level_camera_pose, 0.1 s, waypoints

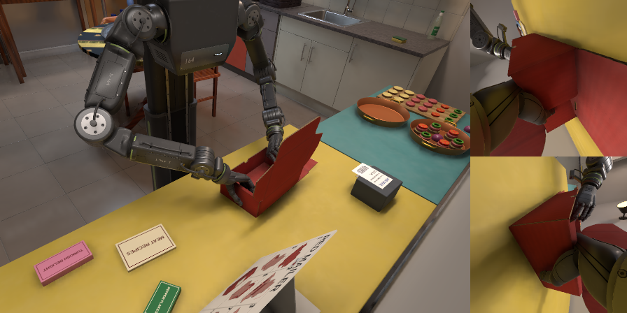R 82 695 683, 41 83 -38, 68 1 73, 15, tips 9 23 104, 17 50 104, 4 52 104, -10 50 102, -23 52 92. L 234 668 839, 66 45 -61, 69 -2 73, 0, tips 11 -37 102, 18 -46 107, 8 -46 106, -7 -28 96, -23 -40 92. Base. Camera 718, 5 61 79, 100 -8 0
R521674421541583462568501573015t500500500i500500500m500500500r500500500l500500500 L559667460566545439569498573000t500500500i500500500m500500500r500500500l500500500 B500500500

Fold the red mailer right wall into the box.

R521675420542582461567500574000t508538481i500486495m500493497r500496499 L559669460566546440569497573000t505474484i498525488m497511493r498493504 B500500499
